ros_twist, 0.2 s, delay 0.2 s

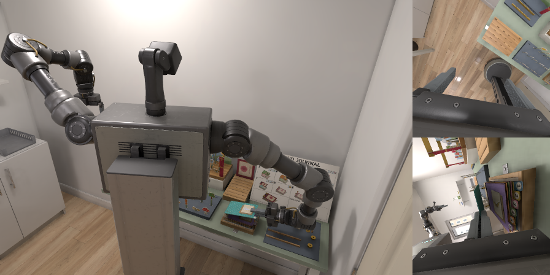R 289 -393 895, 33 93 -18, -6 -17 -98, 3. L 425 436 1292, 0 0 -100, 0 -100 0, 110. Base. Camera -719 -217 1797, 89 6 -45, 8 -100 3

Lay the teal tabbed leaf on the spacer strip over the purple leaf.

right_twist: {linear: {x: -0.009, y: -0.003, z: -0.023}, angular: {x: 0.05, y: -0.04, z: 0.00}}
right_gripper: {position: 0.000}
left_twist: {linear: {x: 0.000, y: 0.000, z: 0.000}, angular: {x: 0.00, y: 0.00, z: 0.00}}
left_gripper: {position: 0.110}
cmd_vel: {linear: {x: 0.000, y: 0.000}, angular: {z: 0.00}}
